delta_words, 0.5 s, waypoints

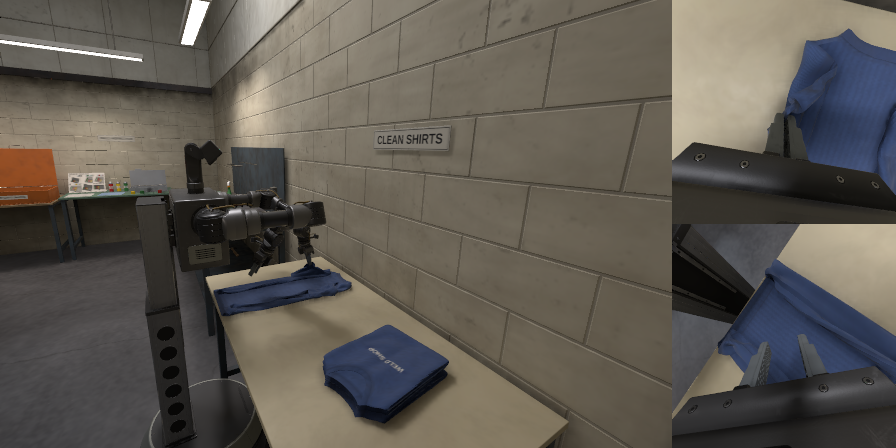R -390 587 1379, -50 86 2, 20 10 98, 38. L -142 642 1658, 18 97 17, 48 6 -87, 4. Base. Camera 722, 0 24 97, 100 -2 0

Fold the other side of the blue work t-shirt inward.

R right 0 L right 11 up 14 near 21 tipaway 3 tipleft 2 open 1
